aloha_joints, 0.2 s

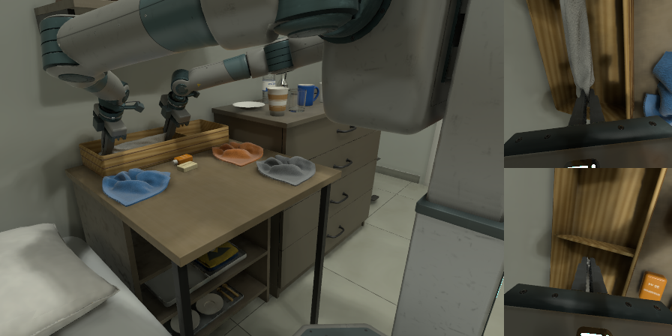R joints 76 2 -95 46 -123 56 -35, 883 -16 820, 53 0 -85, -85 -1 -53, 7. L joints 80 24 -103 61 64 -47 -38, 882 217 819, 53 0 -85, -85 0 -53, 7. Torso joints 715. Base. Camera -176 597 1160, 65 -67 -37, -72 -70 -1
[1.401, 0.417, -1.802, 1.057, 1.120, -0.823, -0.666, 0.06, 1.332, 0.041, -1.657, 0.799, -2.146, 0.971, -0.603, 0.05, 0.715, 0.000, 0.000, 0.000]

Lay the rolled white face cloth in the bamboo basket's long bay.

[1.374, 0.393, -1.798, 0.999, 1.123, -0.798, -0.689, 0.05, 1.307, 0.006, -1.655, 0.709, -2.138, 0.930, -0.646, 0.04, 0.715, 0.000, 0.000, 0.000]
